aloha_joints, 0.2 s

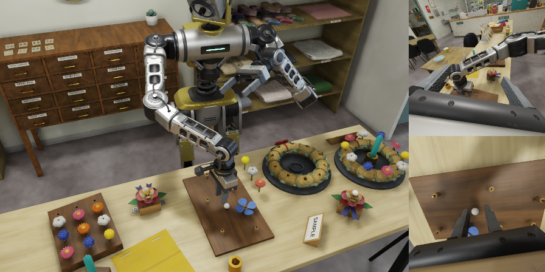R joints 74 13 -88 56 75 -81 -57, 556 -95 78, 3 -4 -100, -98 -21 -2, 32. L joints 44 27 -31 138 -124 69 -7, 387 -12 391, 47 -83 -29, -86 -36 -37, 110. Torso joints 466. Base. Camera 1310 -348 975, -76 19 -62, 24 97 0
[0.762, 0.472, -0.546, 2.401, -2.173, 1.210, -0.118, 1.00, 1.293, 0.225, -1.535, 0.982, 1.309, -1.410, -1.002, 0.29, 0.466, 0.000, 0.000, 0.000]

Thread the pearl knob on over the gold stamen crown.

[0.762, 0.472, -0.546, 2.401, -2.173, 1.210, -0.118, 1.00, 1.272, 0.141, -1.508, 0.835, 1.331, -1.392, -1.007, 0.29, 0.466, 0.000, 0.000, 0.000]
